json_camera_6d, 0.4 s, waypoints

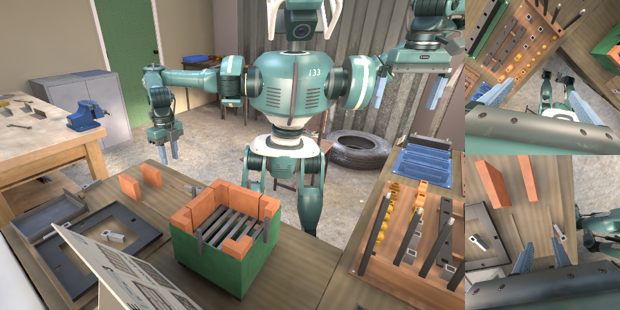R -214 11 842, 2 88 48, 60 -39 70, 35. L 410 -124 592, 2 88 48, -99 -5 13, 110. Base. Camera 574, -2 -88 -48
{"right": {"position": [-0.214, 0.011, 0.842], "rotation": [-0.801, -0.268, 0.535, 0.598, -0.393, 0.698], "gripper": 0.035}, "left": {"position": [0.410, -0.124, 0.592], "rotation": [-0.144, 0.473, -0.869, -0.989, -0.055, 0.135], "gripper": 0.110}, "base": [0.000, 0.000, 0.000]}

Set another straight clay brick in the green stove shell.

{"right": {"position": [-0.301, 0.024, 0.924], "rotation": [-0.787, -0.280, 0.550, 0.617, -0.382, 0.688], "gripper": 0.035}, "left": {"position": [0.410, -0.124, 0.592], "rotation": [-0.144, 0.473, -0.869, -0.989, -0.054, 0.135], "gripper": 0.110}, "base": [0.000, 0.000, 0.000]}
